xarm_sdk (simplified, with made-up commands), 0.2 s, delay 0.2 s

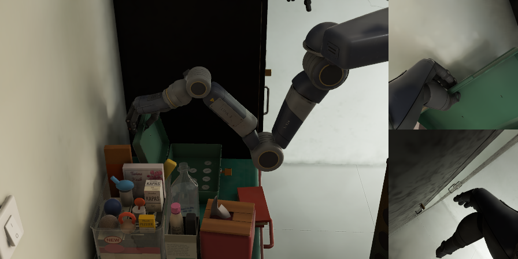R 459 78 428, 0 0 -100, 100 0 0, 96, tips 15 -12 123, 21 106 124, 4 106 125, -13 107 122, -28 104 102. L 276 693 202, 15 31 -94, -41 -84 -35, 2, tips 15 -38 124, 20 -55 125, 4 -55 126, -13 -59 121, -28 -54 109. Camera -1004 970 984, 81 -28 -52, -35 -94 -4
right.set_servo_cartesian([458.7, 78.1, 427.8, -179.9, 0.2, 90.0])
right.set_gripper_position(850)
right.move_thumb(14.9, -12.0, 123.1)
right.move_index(21.1, 105.6, 124.2)
right.move_middle(3.9, 106.3, 125.3)
right.move_ring(-12.6, 106.7, 121.6)
right.move_little(-28.2, 104.3, 102.2)
left.set_servo_cartesian([275.8, 692.5, 201.7, -159.6, 0.1, -25.6])
left.set_gripper_position(18)
left.move_thumb(15.2, -38.1, 123.7)
left.move_index(20.4, -55.4, 125.2)
left.move_middle(4.3, -54.9, 125.5)
left.move_ring(-12.7, -58.6, 121.0)
left.move_little(-28.1, -54.5, 109.4)

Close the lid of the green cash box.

right.set_servo_cartesian([458.4, 77.3, 427.9, -179.9, 0.1, 90.0])
left.set_servo_cartesian([271.6, 682.0, 207.1, -155.6, -0.2, -25.7])
left.set_gripper_position(0)
left.move_thumb(17.2, -53.3, 118.1)
left.move_index(19.9, -46.9, 121.3)
left.move_middle(4.6, -48.4, 122.6)
left.move_ring(-12.5, -57.3, 120.4)
left.move_little(-27.1, -52.7, 108.9)
